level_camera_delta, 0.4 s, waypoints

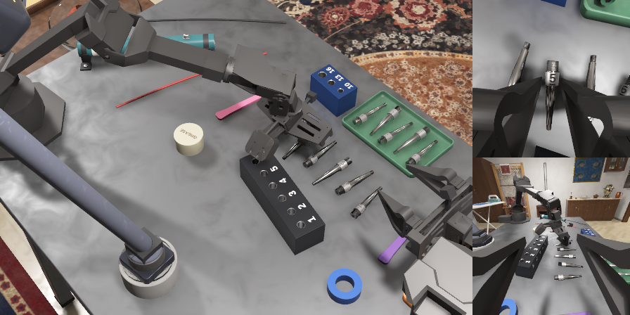R 221 919 669, -66 10 74, 74 -4 67, 66. L 93 1097 914, 20 95 22, 74 0 -68, 24. Camera 1109, -3 78 62, 100 3 0

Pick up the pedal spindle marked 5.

R500500500500500500500 L500500500500500500488
